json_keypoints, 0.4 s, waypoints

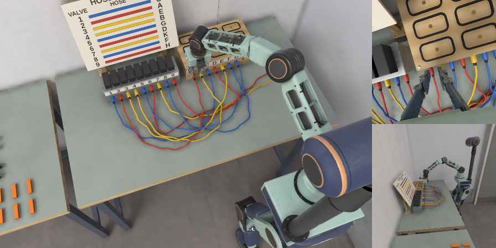R 682 214 85, 19 0 -98, -3 -100 0, 26. Base. Camera -152 506 1295, 44 -12 -89, -33 -95 -3
{"arm": {"points": [659.1, 214.1, 202.5, 683.1, 236.6, 84.8, 681.6, 190.9, 84.6]}, "base": [0.0, 0.0, 0.000]}

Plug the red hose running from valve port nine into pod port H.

{"arm": {"points": [665.0, 69.6, 236.7, 694.7, 82.0, 118.8, 677.5, 39.6, 118.9]}}
